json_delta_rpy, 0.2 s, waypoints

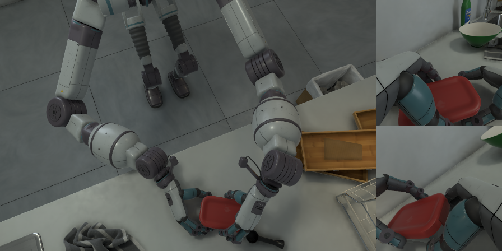R 943 -141 23, 49 77 -42, 85 -53 2, 71, tips 21 13 154, 30 105 155, 9 104 154. L 971 -96 69, -18 -37 -91, -86 51 -4, 92, tips 22 0 154, 30 -113 155, 6 -113 155. Camera 997 -241 1048, -33 14 -93, 38 93 0

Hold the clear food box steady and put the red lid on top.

{"right": {"position": {"x": 0.4, "y": 1.7, "z": -10.3}, "rotation": {"roll": 0.5, "pitch": 1.9, "yaw": 0.3}, "grip": 0.48, "thumb": {"thumb_x": 0.0, "thumb_y": 7.3, "thumb_z": -0.3}, "index": {"index_x": -0.2, "index_y": -6.9, "index_z": -0.1}, "middle": {"middle_x": -3.7, "middle_y": -4.5, "middle_z": 0.8}}, "left": {"position": {"x": 1.1, "y": 0.3, "z": -4.1}, "grip": 0.66, "thumb": {"thumb_x": 0.1, "thumb_y": -2.1, "thumb_z": 0.5}, "index": {"index_x": 0.4, "index_y": 1.3, "index_z": -0.1}, "middle": {"middle_x": 0.0, "middle_y": 0.9, "middle_z": 0.4}}}
